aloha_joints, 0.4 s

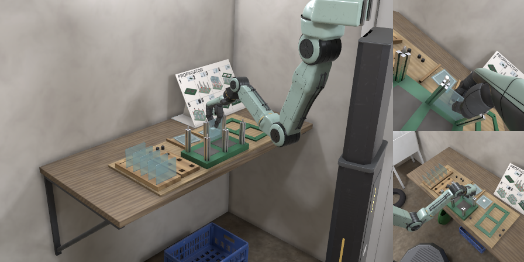R joints 30 15 100 9 -77 -15, 614 -248 984, 3 -3 -100, 97 -24 3, 0, tips 19 47 149, 31 65 150, 8 64 150, -13 52 68. Torso joints 770. Base. Camera -383 1640 1913, 46 -79 -41, -86 -50 0
[0.518, 0.255, 1.750, 0.158, -1.342, -0.262, 0.00, 0.019, 0.047, 0.149, 0.031, 0.065, 0.150, 0.008, 0.064, 0.150, -0.013, 0.052, 0.068, 0.770, 0.000, 0.000, 0.000]

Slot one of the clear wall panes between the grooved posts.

[0.517, 0.251, 1.748, 0.156, -1.338, -0.262, 0.02, 0.019, 0.045, 0.149, 0.031, 0.067, 0.150, 0.008, 0.066, 0.150, -0.013, 0.050, 0.068, 0.770, 0.000, 0.000, 0.000]
